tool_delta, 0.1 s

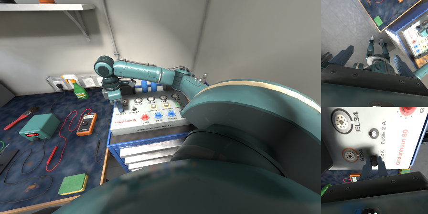R -200 375 378, 0 100 0, 38 0 -92, 17. L -344 -33 25, 0 100 0, 65 0 76, 110. Base. Head -49 44. Camera 458, 0 70 71, 100 0 0

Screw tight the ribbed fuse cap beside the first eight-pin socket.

R501501501500500499510 L500500500 B500500500 E501500
